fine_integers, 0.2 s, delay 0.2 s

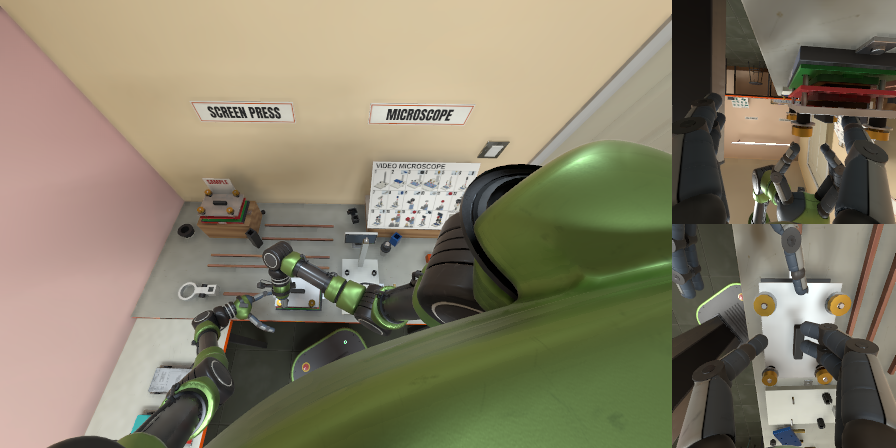R 381 25 135, 6 4 -100, 91 -42 4, 35, tips 0 -27 146, 12 26 146, -12 25 146. L 368 99 72, -46 -79 -40, 86 -51 3, 126, tips 0 75 146, 12 -74 147, -12 -74 147. Base. Camera 91 -33 1021, 46 -26 -85, -49 -87 0
38129,2480,13539,26461,16881,1070,3511,0,-2667,14552,1151,2585,14615,-1152,2523,14633,36785,9921,7186,19567,10917,-12650,12610,0,7532,14554,1151,-7409,14672,-1152,-7413,14672,0,0,0

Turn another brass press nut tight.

37619,6550,11646,24624,19531,-31,3502,0,-2586,14558,1151,2597,14609,-1152,2454,14637,36762,9966,7003,19566,11145,-12761,12563,0,7510,14538,1152,-7403,14622,-1151,-7416,14623,10,10,3
